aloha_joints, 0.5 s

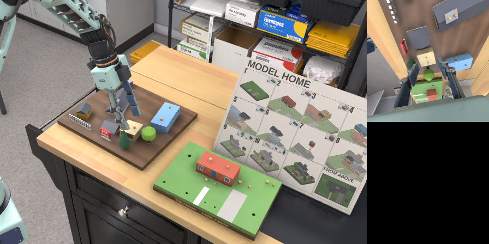R joints -14 27 14 111 -36 47 112, 487 114 86, 17 -29 -94, 86 51 0, 59. Torso joints 420. Base. Camera 53 -676 865, 47 58 -66, 81 -59 6
[-0.253, 0.478, 0.237, 1.935, -0.635, 0.827, 1.960, 0.43, 0.420, 0.000, 0.000, 0.000]

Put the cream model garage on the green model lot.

[-0.256, 0.492, 0.230, 1.940, -0.645, 0.805, 1.969, 0.43, 0.420, 0.000, 0.000, 0.000]
